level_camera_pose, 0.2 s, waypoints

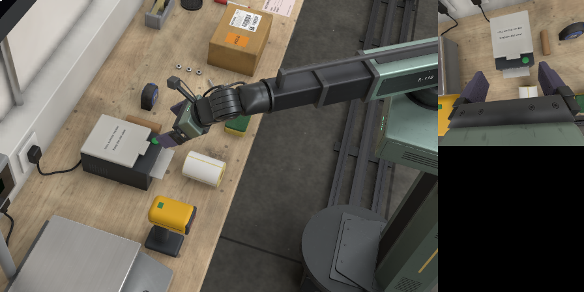R -15 1092 921, -66 72 20, 29 0 96, 94. Camera 2213, 7 78 62, 100 -10 0
R496773480434572520529500596094

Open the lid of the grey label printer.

R496785480432571520529500596094
